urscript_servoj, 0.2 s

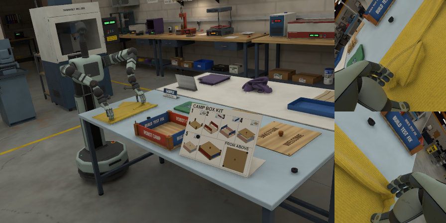R joints 102 17 44 63 32 2 -34, 681 -185 839, 0 0 -100, 100 -1 0, 55, tips 13 6 105, 18 73 105, 4 74 106, -11 73 102. L joints 110 24 42 94 36 18 -23, 587 165 838, -1 0 -100, -100 0 1, 55, tips 13 -6 104, 18 -73 105, 4 -73 105, -11 -73 103. Torso joints 706. Base. Camera 2633 -1188 1613, -73 59 -34, 65 75 -10
servoj([1.7754, 0.3026, 0.7598, 1.1024, 0.5625, 0.0325, -0.5886]) # right
rq_move(81) # right
set_thumb([0.013, 0.006, 0.105]) # right
set_index([0.018, 0.073, 0.105]) # right
set_middle([0.004, 0.074, 0.106]) # right
set_ring([-0.011, 0.073, 0.102]) # right
servoj([1.9283, 0.4263, 0.7316, 1.6474, 0.6247, 0.3228, -0.3955]) # left
rq_move(83) # left
set_thumb([0.013, -0.006, 0.104]) # left
set_index([0.018, -0.073, 0.105]) # left
set_middle([0.004, -0.073, 0.105]) # left
set_ring([-0.011, -0.073, 0.103]) # left
set_torso([0.706])
set_base([0.000, 0.000, 0.0000])

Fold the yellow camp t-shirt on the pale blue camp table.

servoj([1.8593, 0.3386, 0.7659, 1.2062, 0.6060, 0.0427, -0.5662]) # right
set_thumb([0.013, 0.005, 0.105]) # right
set_index([0.018, 0.074, 0.105]) # right
set_middle([0.004, 0.074, 0.105]) # right
set_ring([-0.011, 0.074, 0.102]) # right
servoj([2.0060, 0.4516, 0.7456, 1.7220, 0.6778, 0.3058, -0.3638]) # left
rq_move(82) # left
set_thumb([0.013, -0.005, 0.104]) # left
set_index([0.018, -0.074, 0.105]) # left
